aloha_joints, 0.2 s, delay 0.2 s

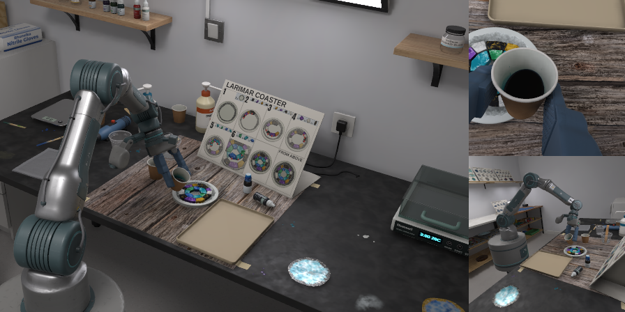R joints -2 40 89 -29 70 -42, 577 -98 70, -25 -46 -85, -86 52 -3, 52. Torso joints 45. Base. Camera -878 -606 1034, 85 18 -49, 24 -97 5
[-0.028, 0.701, 1.562, -0.507, 1.218, -0.729, 0.58, 0.045, 0.000, 0.000, 0.000]

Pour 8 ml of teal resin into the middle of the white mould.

[0.039, 0.757, 1.414, -0.374, 1.159, -0.869, 0.57, 0.045, 0.000, 0.000, 0.000]
